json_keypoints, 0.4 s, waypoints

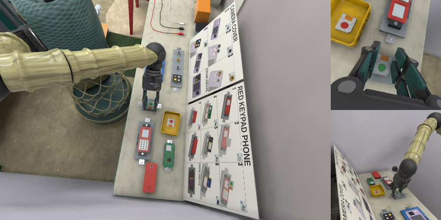R 619 102 46, 41 -41 -82, -70 -72 1, 33. Camera 864 -76 738, -24 29 -93, 62 78 8
{"arm": {"points": [569.2, 150.9, 144.2, 637.1, 121.4, 46.1, 600.2, 83.2, 46.5]}}

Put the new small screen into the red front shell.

{"arm": {"points": [606.0, 111.8, 172.9, 672.6, 81.0, 74.8, 638.3, 45.6, 75.1]}}
